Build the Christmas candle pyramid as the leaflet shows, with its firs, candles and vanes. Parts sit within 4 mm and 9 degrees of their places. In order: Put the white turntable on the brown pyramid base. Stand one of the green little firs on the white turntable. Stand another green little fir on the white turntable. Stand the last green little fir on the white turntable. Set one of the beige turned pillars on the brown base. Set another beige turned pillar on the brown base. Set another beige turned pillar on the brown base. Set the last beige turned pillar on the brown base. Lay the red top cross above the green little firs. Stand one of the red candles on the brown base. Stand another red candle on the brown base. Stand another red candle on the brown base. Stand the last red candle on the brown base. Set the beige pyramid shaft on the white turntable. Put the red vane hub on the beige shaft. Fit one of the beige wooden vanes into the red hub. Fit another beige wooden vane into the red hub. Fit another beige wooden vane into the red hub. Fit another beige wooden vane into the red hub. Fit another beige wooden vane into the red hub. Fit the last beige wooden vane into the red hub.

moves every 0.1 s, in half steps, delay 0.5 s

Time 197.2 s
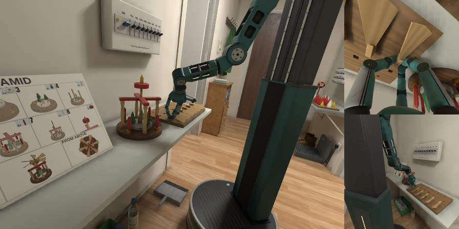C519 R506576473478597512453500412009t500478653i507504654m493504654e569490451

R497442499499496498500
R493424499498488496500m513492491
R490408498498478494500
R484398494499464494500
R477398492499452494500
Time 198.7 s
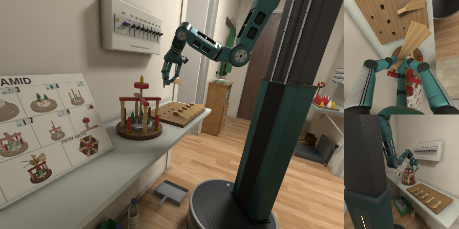C519 R496526469483598497526501403006t500480653i506503652m494503652e574491451

R482508493494456502500
R487540495494470502500
R494552496496484502500
R499548498498494501500
R500530500
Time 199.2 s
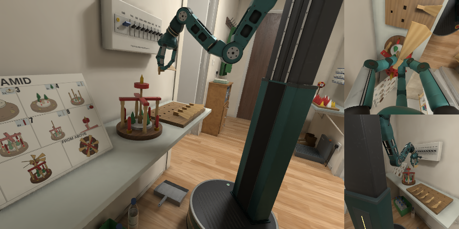C519 R489510466487598488572501431006t500480653i506503652m494503652e566488454

hold
hold
hold
R491492480501502502500
R480486459501506502500
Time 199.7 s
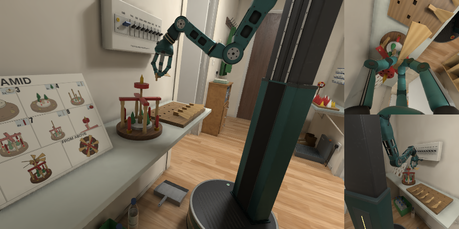C519 R487520465489598483585500447006t500480653i506503652m494503652e568489455

R472484445501510502500
R469488444501510502500
R470492446502510504500
R473496448502508504500
R480502459501508502500
R485508470
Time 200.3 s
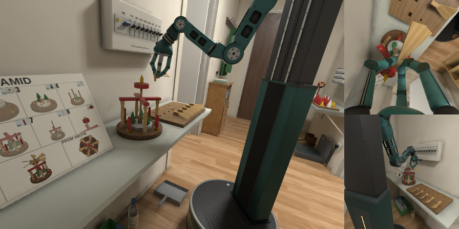C519 R485519461488598483583501445006t500480653i506503652m494503652e567489454

R490514482
R495518493
R500516500501502502500
R501514502
R503508501500500500500
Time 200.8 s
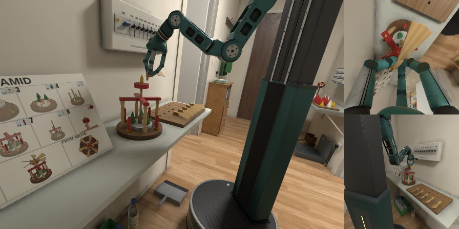C519 R477518447484598485578503438006t500480653i506503652m494503652e561487449

R500504500
hold
hold
hold
R493506505502480499500
